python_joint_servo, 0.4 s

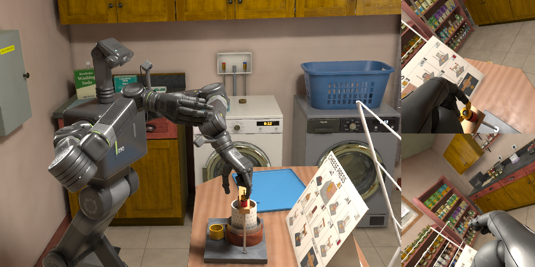R joints 98 50 -59 132 -145 93 -30, 476 -162 524, 80 57 -16, 59 -81 4, 96, tips 15 -12 123, 21 106 124, 4 106 125, -13 107 122, -28 104 102. L joints 104 1 -98 73 72 -68 71, 552 -113 239, -2 -7 -100, -99 15 0, 34, tips 15 -14 124, 14 -82 125, 7 -44 74, -10 -40 66, -21 -39 60. Torso joints 350. Base. Camera 1035 -1310 874, -42 85 -32, 90 44 -3
right.servo_j([1.714, 0.876, -1.035, 2.300, -2.532, 1.622, -0.518])
right.gripper.move(0.096)
right.move_thumb(0.015, -0.012, 0.123)
right.move_index(0.021, 0.106, 0.124)
right.move_middle(0.004, 0.106, 0.125)
right.move_ring(-0.013, 0.107, 0.122)
right.move_little(-0.028, 0.104, 0.102)
left.servo_j([1.813, 0.024, -1.705, 1.278, 1.259, -1.188, 1.233])
left.gripper.move(0.034)
left.move_thumb(0.015, -0.014, 0.124)
left.move_index(0.014, -0.082, 0.125)
left.move_middle(0.007, -0.044, 0.074)
left.move_ring(-0.010, -0.040, 0.066)
left.move_little(-0.021, -0.039, 0.060)
torso.move(0.350)
base.move(0.000, 0.000, 0.000)

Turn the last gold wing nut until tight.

right.servo_j([1.714, 0.875, -1.036, 2.300, -2.532, 1.623, -0.517])
left.servo_j([1.837, 0.034, -1.722, 1.355, 1.259, -1.197, 1.300])
left.gripper.move(0.032)
left.move_index(0.016, -0.078, 0.125)
left.move_little(-0.021, -0.040, 0.060)
